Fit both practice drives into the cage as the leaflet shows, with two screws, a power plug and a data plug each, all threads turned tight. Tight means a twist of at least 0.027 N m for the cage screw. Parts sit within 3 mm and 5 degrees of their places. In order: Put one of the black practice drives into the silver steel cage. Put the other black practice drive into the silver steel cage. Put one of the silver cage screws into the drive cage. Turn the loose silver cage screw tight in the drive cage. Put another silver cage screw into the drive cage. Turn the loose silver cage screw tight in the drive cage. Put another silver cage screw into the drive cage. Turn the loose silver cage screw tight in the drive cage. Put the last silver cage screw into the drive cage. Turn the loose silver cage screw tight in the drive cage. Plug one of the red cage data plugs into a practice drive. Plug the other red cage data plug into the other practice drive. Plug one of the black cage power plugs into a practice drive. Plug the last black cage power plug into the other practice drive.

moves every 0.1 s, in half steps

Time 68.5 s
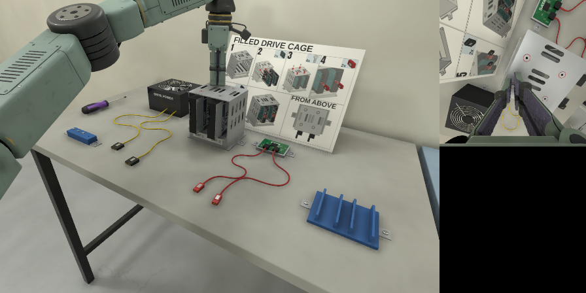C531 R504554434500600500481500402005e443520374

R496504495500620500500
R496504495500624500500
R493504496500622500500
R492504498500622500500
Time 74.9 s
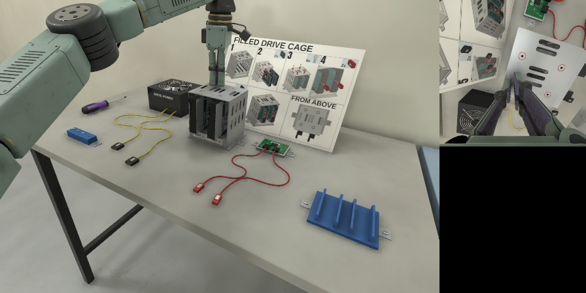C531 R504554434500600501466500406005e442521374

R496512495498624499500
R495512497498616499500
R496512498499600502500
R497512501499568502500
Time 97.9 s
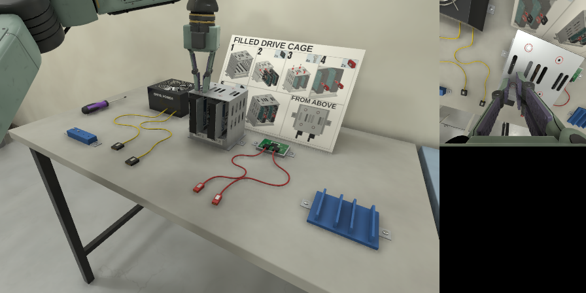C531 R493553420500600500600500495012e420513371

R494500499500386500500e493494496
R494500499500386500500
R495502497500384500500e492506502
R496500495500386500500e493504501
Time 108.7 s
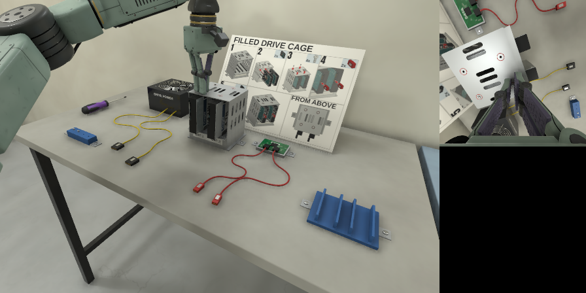C531 R494554417500600500423500436006e419522374

hold
hold
R499506502500496500500
R499502502500472500500
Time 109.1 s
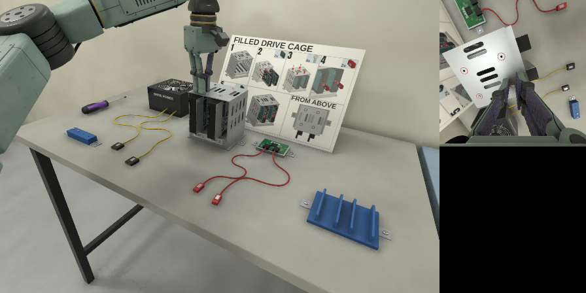C531 R494553417500600500425500434012e419522374

R501500503500444500500
R503498504500416500500
R504498505500396500500
R502500505500386500500
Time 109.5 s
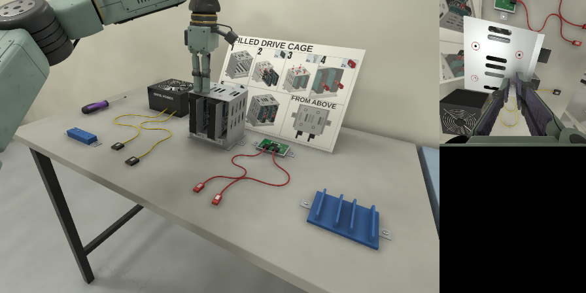C531 R494553418500600500478500402012e420519374

R501500507500386500500
R498500508500386500500
R499500506500384500500
R495500504500386500500
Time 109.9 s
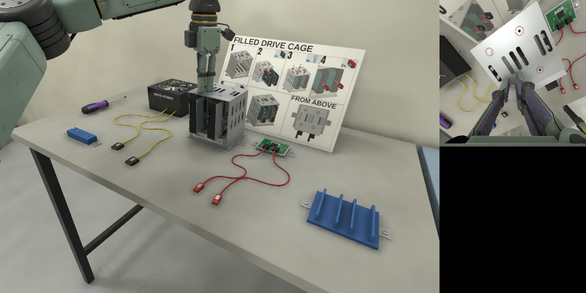C531 R494553419500600500556500417012e421516372

R495500504500384500500
R495500504500388500500
R495500502500388500500
R495500502502386501500e493492496
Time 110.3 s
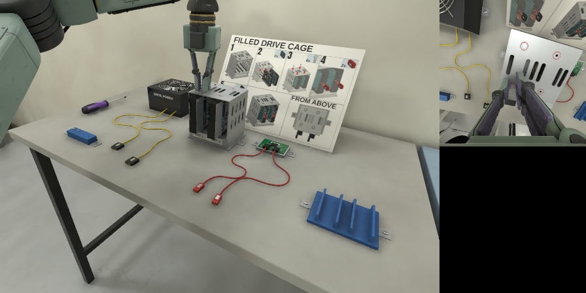C531 R493553420500600500599500484012e420512370

R493500501500386500500
R494500499500386500500e494498499
R492500498500386500500e493506501
R495500497500388500500e494500499
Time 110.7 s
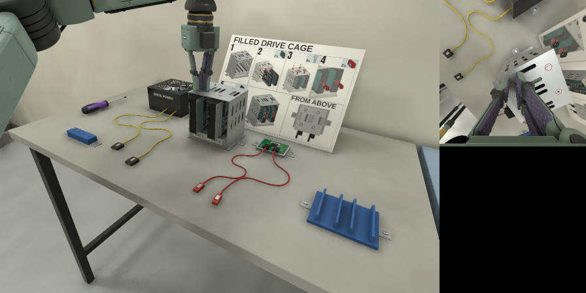C531 R491553420500600500580500560012e419512370

R496500495500384500500e494500499
R497500494500384500500e494500499
R498502495500386500500
R498504495500400500500
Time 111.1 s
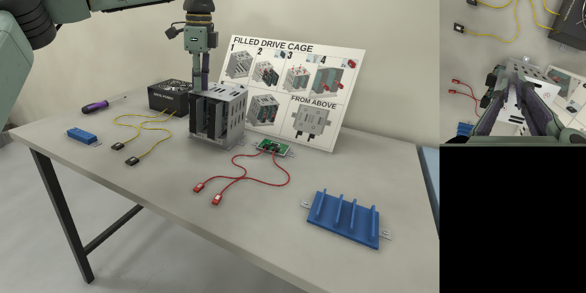C531 R491553419500600500512500599012e417511369

R500506496500424500500
R502506496500454500500
R502506501
hold
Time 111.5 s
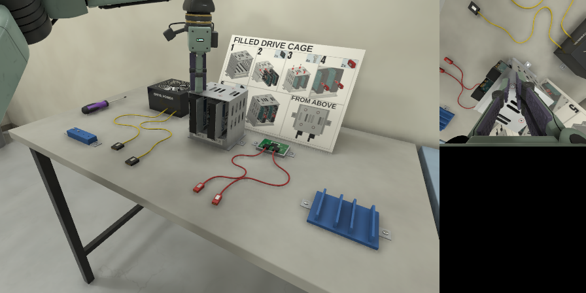C531 R491553418500600500484500599012e417509368

hold
R502506501498500499494
hold
hold
R503506499500502500500
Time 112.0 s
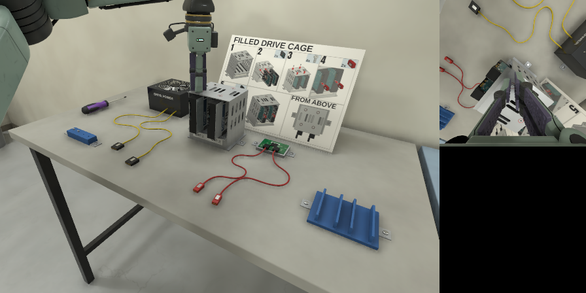C531 R491554418500600500483500599005e417509368

R502504501
hold
R502504501500516500500
R501504503500544500500
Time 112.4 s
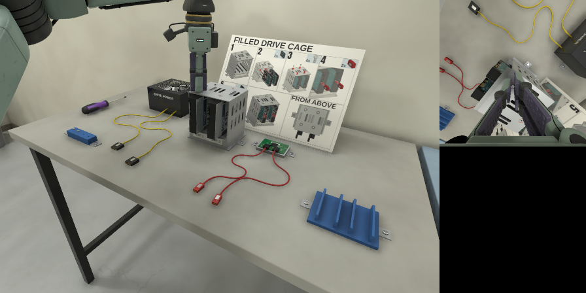C531 R491554418500600500487500599005e417509368

R502504505500576500500
R503504506500600500500
R503504506500612500500
R504504505500618500500
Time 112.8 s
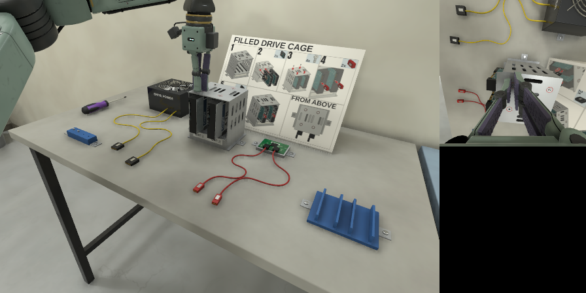C531 R491554419500600500548500588005e418513370

R506504506500616500500
R507504504500616500500
R506504501500616500500
R506504501500618500500
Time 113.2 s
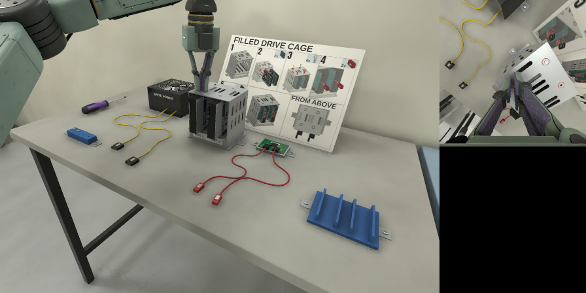C531 R492554420500600500596500527005e419517372

R507504499500618500500
R506504497500618500500
R506504497500620500500
R505504496499618502500
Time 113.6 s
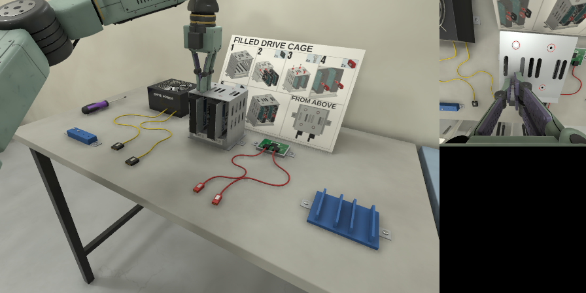C531 R493554420500600501585500447005e420520374

R503504495499618502500
R501504494497616501500
R501504494498618499500e498508504
R499504493500616500500
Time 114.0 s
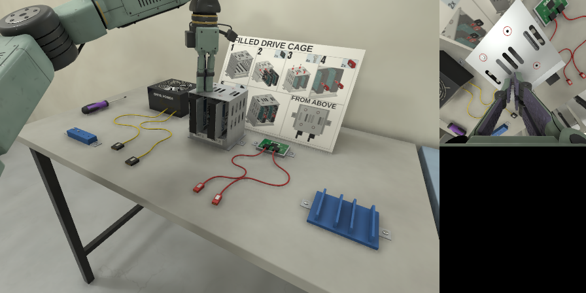C531 R494554419500600500519500402005e421522375

R498504495500616500500e495504502
R496504495499616502500
R496504495499606502500e494500499
R495504497500592500500e491490495
